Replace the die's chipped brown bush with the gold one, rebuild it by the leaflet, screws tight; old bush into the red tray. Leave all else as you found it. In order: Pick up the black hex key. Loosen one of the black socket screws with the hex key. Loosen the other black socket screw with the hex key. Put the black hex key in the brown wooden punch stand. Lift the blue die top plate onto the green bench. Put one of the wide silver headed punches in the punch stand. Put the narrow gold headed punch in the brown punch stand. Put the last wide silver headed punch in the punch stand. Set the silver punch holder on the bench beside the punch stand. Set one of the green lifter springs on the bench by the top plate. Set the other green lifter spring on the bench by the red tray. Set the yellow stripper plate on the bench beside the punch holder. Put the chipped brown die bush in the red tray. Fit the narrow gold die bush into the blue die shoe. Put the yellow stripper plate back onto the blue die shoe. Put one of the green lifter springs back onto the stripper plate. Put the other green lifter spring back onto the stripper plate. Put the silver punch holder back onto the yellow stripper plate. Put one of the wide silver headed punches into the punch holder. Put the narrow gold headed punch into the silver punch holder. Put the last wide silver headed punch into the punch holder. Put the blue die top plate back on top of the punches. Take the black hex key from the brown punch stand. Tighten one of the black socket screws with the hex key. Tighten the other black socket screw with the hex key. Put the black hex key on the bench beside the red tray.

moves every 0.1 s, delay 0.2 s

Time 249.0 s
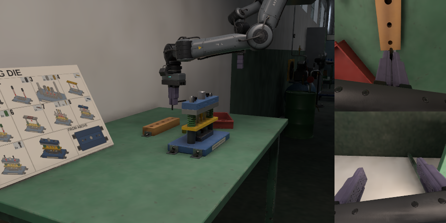C510 R599520717500600500473500404094e642424771 L503552594500600500425500566005e583482568

L499501500
hold
hold
hold
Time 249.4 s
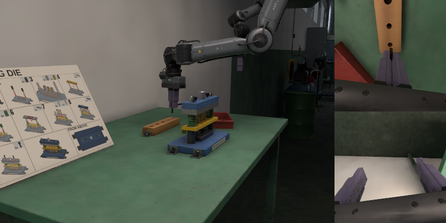C510 R599522717500600500473500404094e642427771 L503555594500600500425500566005e583486569

L501511499
L501522498
L501524498
L500521500
L500513500
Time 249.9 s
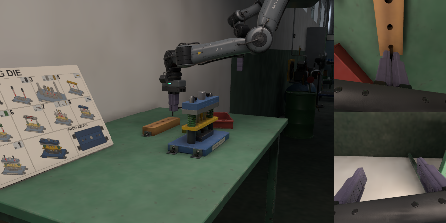C510 R599522717500600500473500404094e642427771 L503560593500600500425501566005e582486566

L500505500500500500513
hold
hold
hold
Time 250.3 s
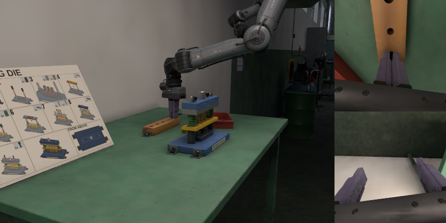C510 R599522717500600500473500404094e642427771 L503566593500600500425500566005e580485564

hold
hold
L500486500500500500540
L499470499500499500540
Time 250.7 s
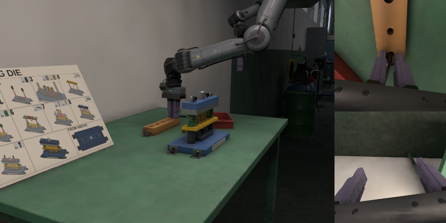C510 R599522717500600500473500404094e642427771 L503566593500600500425500566018e580485564

L498460495500498500534
L497457491500497500500
L495458484500497500500
L494461478500497500500
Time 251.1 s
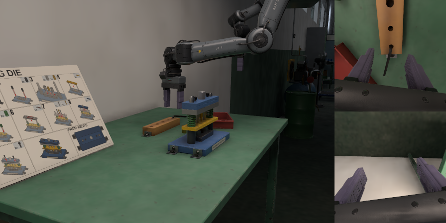C510 R599522717500600500473500404094e642427771 L502552592500600500423500564058e583486568

L494465471499497499500
L494469466499497499500
L496473462500497500500
L498476458500497500500
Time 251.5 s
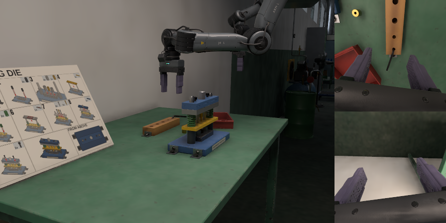C510 R599522717500600500473500404094e642427771 L500536581500600500421500561066e584486579

L501481455499496499500
L504484453499496499500
L509487452500497500500
L514491452500497500500
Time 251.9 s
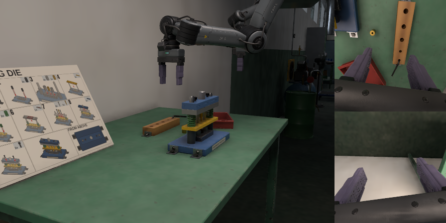C510 R599522717500600500473500404094e642427771 L500526562500600500417500556066e580484583

L518494453499496500500
L521495454499496500500
L525497457500497500500e508505490
L528498458500497500500
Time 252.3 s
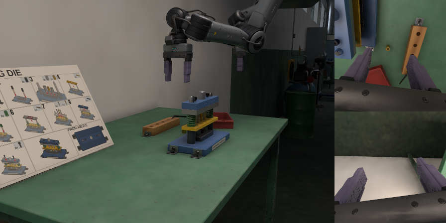C510 R599522717500600500473500404094e642427771 L507522541500600500414500552066e578483581

L531500460499497500500
L530502464499497500500
L523505474
L514508485500499499500
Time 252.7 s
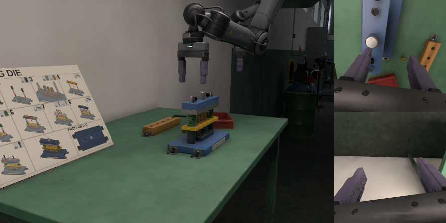C510 R599522717500600500473500404094e642427771 L519522523499600500412499548066e581485578

L506506494
hold
hold
L500500500
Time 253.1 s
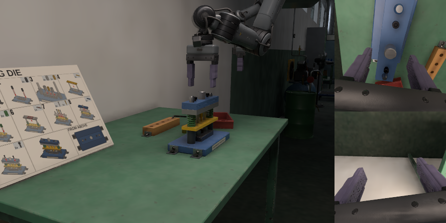C510 R599522717500600500473500404094e642427771 L525524517500600500412500547066e583486576

L500502500
L500515500
L500528500500499500500
L501531500
L500528500
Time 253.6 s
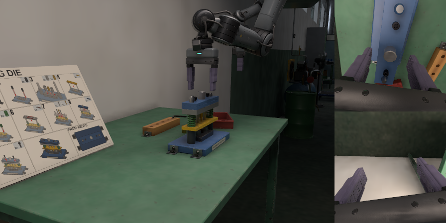C510 R599522717500600500473500404094e642427771 L525529517500600500412500547066e584486575

L499517500
L500505500
hold
L500500501500500500460
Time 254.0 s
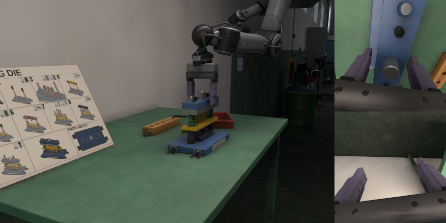C510 R599522717500600500473500404094e642427771 L525539517501600500411500546066e591488568

L500500500500500500460
L500500499500500500460
hold
L500500500500500500460
L500500500500500500460
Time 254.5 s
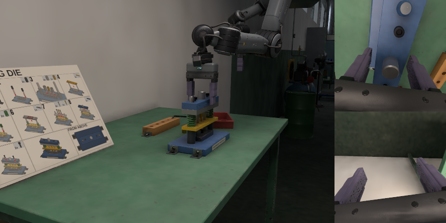C510 R599522717500600500473500404094e642427771 L525539517500600500411500546061e591489568

L500500500500500500490
L500500500500500500490
L500500500500500500490
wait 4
L500493500
L500488500
L500486500
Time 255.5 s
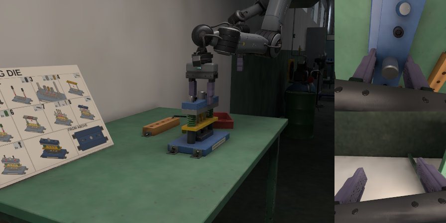C510 R599522717500600500473500404094e642427771 L525539517500600500411500546050e591488568

L500488500
L500491500
L500492500
L500491500
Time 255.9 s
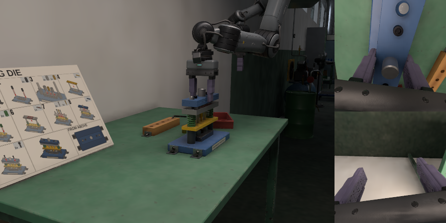C510 R599522717500600500473500404094e642427771 L525536518500600500412500547050e590488570

L500489500
L500479500
L501468499
L505463497
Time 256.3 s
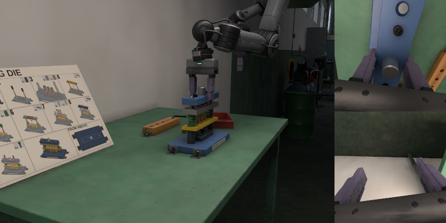C510 R599522717500600500473500404094e642427771 L525535518500600500412500547050e589488571

L510460493499499500500e490496511
L519472484
L528490478
L531507477
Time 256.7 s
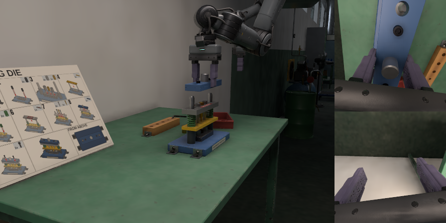C510 R600522718500600500473500404094e642427771 L528522517501600500411500546050e584486577

L528516480
L524524482
L520530485
L516535488
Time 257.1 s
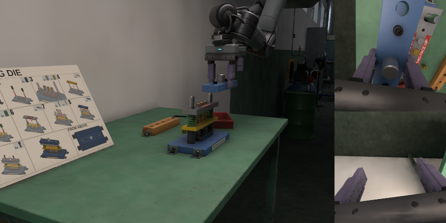C510 R600522717500600500473500404094e642427771 L540525508500600500411500546050e588487576

L511538490
L507541492
L505542493
L502542495
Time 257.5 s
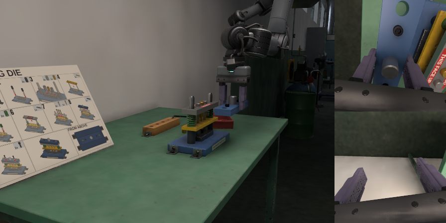C510 R600522717500600500473500404094e642427771 L548543503500600500411500546050e600490570

L500541497500501501500
L499532498
L499521498
L498510498
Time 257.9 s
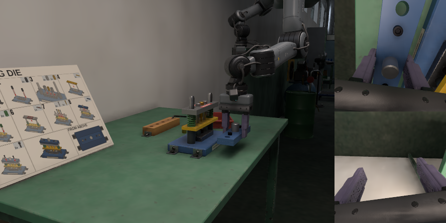C510 R600522717500600500473500404094e642427771 L550565502500600500411500546050e613490556

L498507498500500500516
L498502498
hold
hold
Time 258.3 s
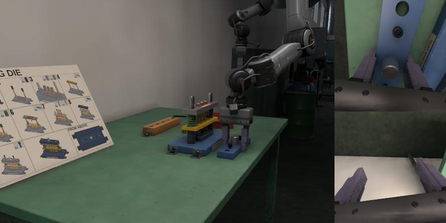C510 R600522717500600500473500404094e642427771 L550573501500600500412500547050e615489551

hold
hold
hold
hold
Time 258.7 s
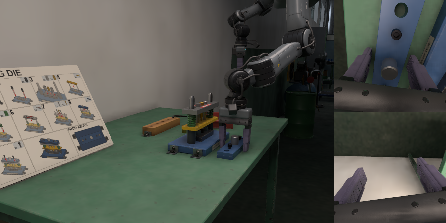C510 R599522717500600500473500404094e642427771 L550572501500600500412500547066e615489551

hold
L500486501
L500470501500500500464
L499460500
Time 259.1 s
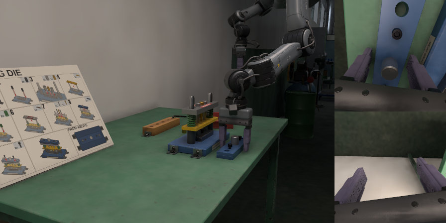C510 R599522717500600500473500404094e642427771 L550573501500600500412500547066e615489551

L498456501
L495453505e471502534
L491454510e468500534
L485459517e470498528
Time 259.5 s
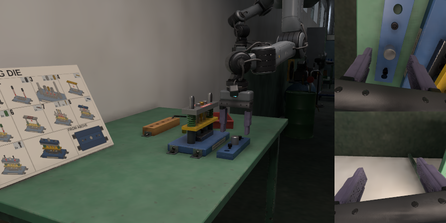C510 R599522717500600500473500404094e642427771 L550557501499600500412500547064e610490561

L479465522e475497522
L472474529e483496517
L467483534e489497512
L468492534
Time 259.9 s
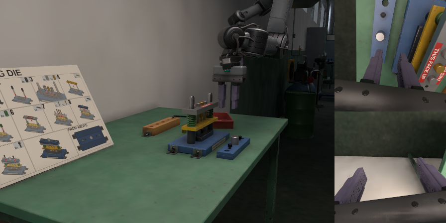C510 R599522717500600500473500404094e642427771 L544539508499600500412500547030e597490574

L471500530
L482510519
L494515507
L500512501
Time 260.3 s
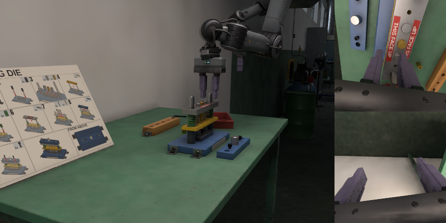C510 R599522717500600500473500404094e642427771 L530534522500600500412500547030e595489576

L500505500
L499501500
hold
L500500499500500500470
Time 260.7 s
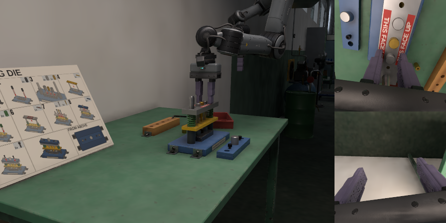C510 R599522717500600500473500404094e642427771 L528539524500600500412500547030e597490574

hold
hold
hold
hold
hold
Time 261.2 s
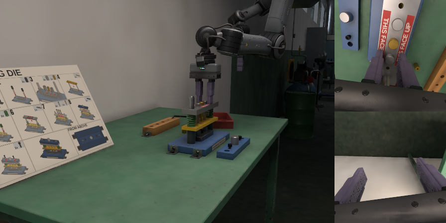C510 R599522717500600500473500404094e642427771 L528539524500600500412500547020e597490574

hold
hold
L500486500
L500471500
L500462501
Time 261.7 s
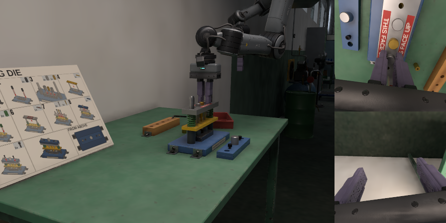C510 R599522717500600500473500404094e642427771 L528539524500600500412500547016e597490574

L500460501
L496467505
L491477510e502501499
L483488523e510503495
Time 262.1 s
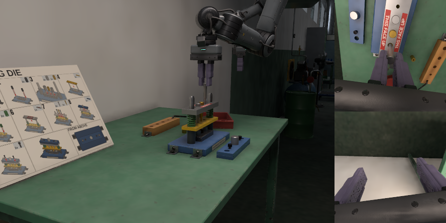C510 R599522717500600500473500404094e642427771 L528522525500600500411500547016e589487581

L475497535
L469501542
L468503543
L469506542
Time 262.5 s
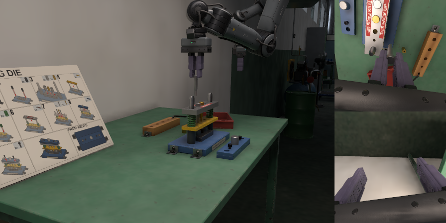C510 R599522717500600500473500404094e642427771 L519518536500600500412501547016e590487581

L469509542
L469513540
L471518538
L474524535
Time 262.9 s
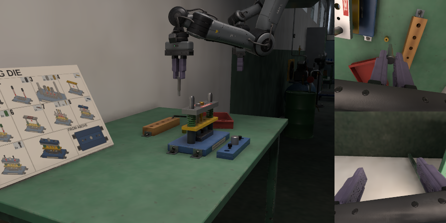C510 R599522717500600500473500404094e642427771 L505521555501600499412501547016e587487580

L478529531
L482533523
L487535516
L493534509
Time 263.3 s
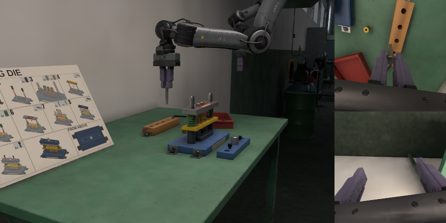C510 R599522717500600500473500404094e642427771 L495533569501600499412501547016e582485575

L497529504
L499517501
hold
L499500500500499500500
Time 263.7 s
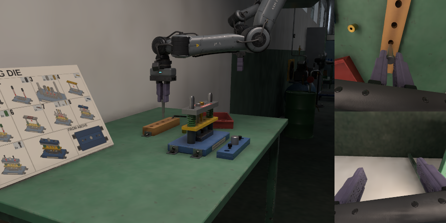C510 R599522717500600500473500404094e642427771 L492546573500600500412501547016e579485569

L500500500
hold
L500501499
L499508499
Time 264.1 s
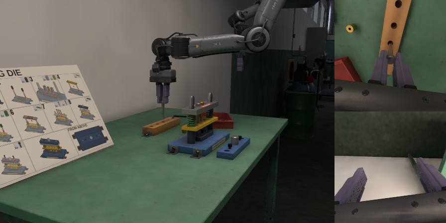C510 R599522717500600500473500404094e642427771 L492547573500600500411500546016e579484568

L499515499501500499500
L499520500
L499522500
L500514499
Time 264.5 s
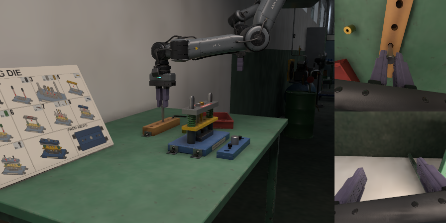C510 R599522717500600500473500404094e642427771 L492551573501600501411501546016e578484567

hold
L500500500
hold
L500500500500500500514
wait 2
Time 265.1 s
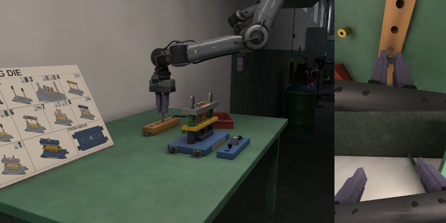C510 R599522717500600500473500404094e642427771 L491556573501600500411501546016e577483565

hold
hold
hold
hold
hold
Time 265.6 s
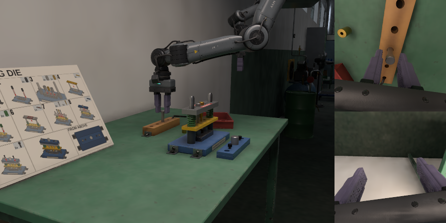C510 R599522717500600500473500404094e642427771 L491556573501600501411501546030e577483565

L501487500
L501473498
L504467494
L508467487
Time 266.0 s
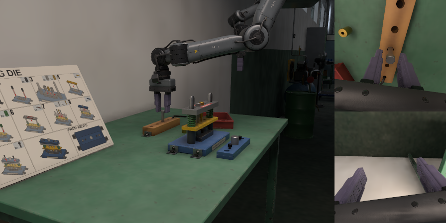C510 R599522717500600500473500404094e642427771 L492554573501600501411501546030e578484566

L513470479
L517474472
L521479466499501500500
L523484461
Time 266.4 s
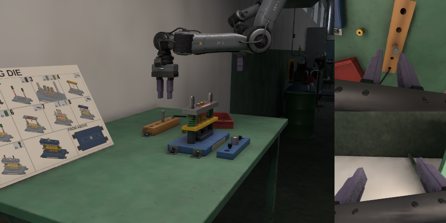C510 R599522717500600500473500404094e642427771 L495540567501600501411500546030e582485571

L525488458
L525490457
L525493457
L526496457
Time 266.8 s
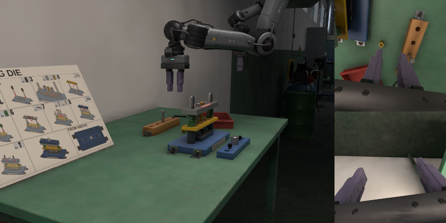C510 R599522717500600500473500404094e642427771 L505532550500600500411500547030e587487575

L526498457
L525500458
L523506461
L519513467
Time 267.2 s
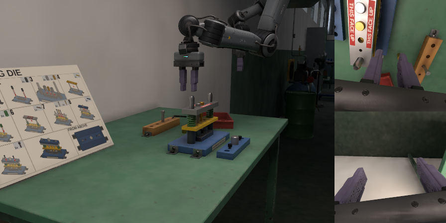C510 R599522717500600500473500404094e642427771 L516530531500600500412500547030e589488575

L512519480
L504521493500500501500
L501515499
L500506500
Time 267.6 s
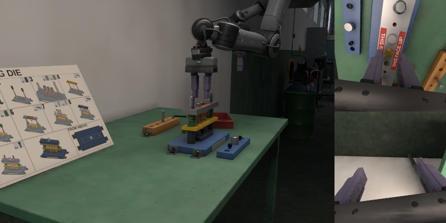C510 R599522717500600500473500404094e642427771 L524535518501600500411501547030e591488570

hold
hold
L500500500499500500470
hold
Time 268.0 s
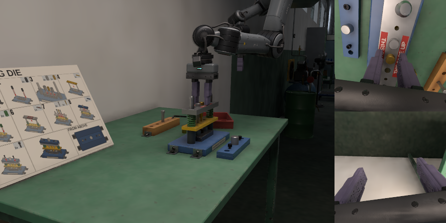C510 R599522717500600500473500404094e642427771 L525539517500600500412500547030e593489568

L500500500500500500500
hold
hold
hold
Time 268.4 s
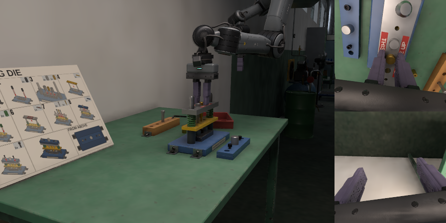C510 R599522717500600500473500404094e642427771 L525539517500600499411500547017e594489568

hold
hold
L500486500
L500471500
L500462500
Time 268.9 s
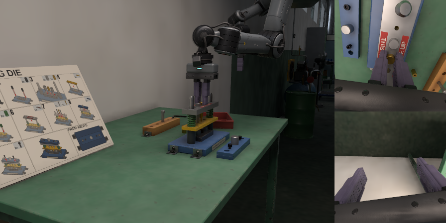C510 R599522717500600500473500404094e642427771 L525538517500600500412500547016e594489568

L499461501
L496467504
L492477510e493498505
L483488522e499500503
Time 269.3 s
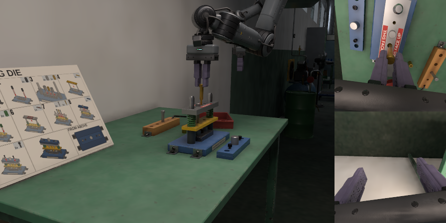C510 R599522717500600500473500404094e642427771 L524522518499600500411500547016e586487575

L474496532
L467501538
L466503540
L467506540
